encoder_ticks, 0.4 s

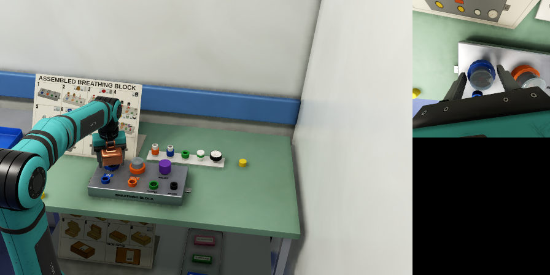R joints 19 -7 117 0 70 155, 534 -164 869, 0 0 -100, 11 -99 0, 67. Base. Camera -713 -251 1845, 80 -17 -57, -16 -98 5
2267,1963,3380,2049,2850,3808,67,0,0,2048

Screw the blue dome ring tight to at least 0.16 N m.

2268,1963,3381,2052,2848,3181,67,0,0,2048
